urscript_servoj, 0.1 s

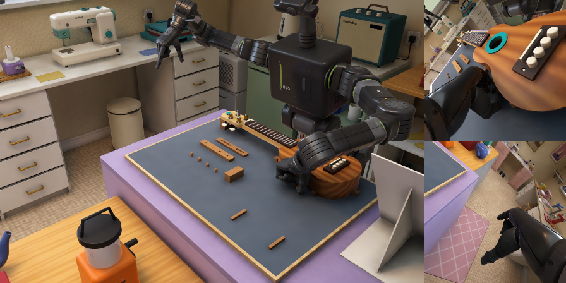R joints 120 82 -72 114 -92 92 -148, 424 -385 179, 0 0 -100, 100 0 0, 72, tips 15 -12 123, 15 106 124, 6 44 74, -10 40 66, -22 39 59. L joints 106 53 -95 63 129 -100 -101, 508 350 12, 0 1 -100, 42 91 1, 3, tips 18 -32 106, 18 -58 108, 6 -43 74, -10 -40 66, -22 -39 59. Torso joints 166. Base. Camera 1245 870 686, -55 -66 -51, -77 64 -1
servoj([2.1030, 1.4250, -1.2599, 1.9945, -1.5976, 1.6055, -2.5826]) # right
rq_move(65) # right
set_thumb([0.015, -0.012, 0.123]) # right
set_index([0.015, 0.106, 0.124]) # right
set_middle([0.006, 0.044, 0.074]) # right
set_ring([-0.010, 0.040, 0.066]) # right
set_little([-0.022, 0.039, 0.059]) # right
servoj([1.8581, 0.9211, -1.6619, 1.1035, 2.2576, -1.7493, -1.7594]) # left
rq_move(246) # left
set_thumb([0.018, -0.032, 0.106]) # left
set_index([0.018, -0.058, 0.108]) # left
set_middle([0.006, -0.043, 0.074]) # left
set_ring([-0.010, -0.040, 0.066]) # left
set_little([-0.022, -0.039, 0.059]) # left
set_torso([0.166])
set_base([0.000, 0.000, 0.0000])

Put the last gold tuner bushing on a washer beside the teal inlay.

rq_move(64) # right
set_middle([0.006, 0.044, 0.073]) # right
set_little([-0.021, 0.039, 0.059]) # right
rq_move(255) # left
set_thumb([0.018, -0.038, 0.104]) # left
set_index([0.019, -0.054, 0.105]) # left
set_middle([0.006, -0.043, 0.071]) # left
set_ring([-0.010, -0.040, 0.063]) # left
set_little([-0.020, -0.039, 0.057]) # left
set_base([0.000, 0.000, 0.0002])
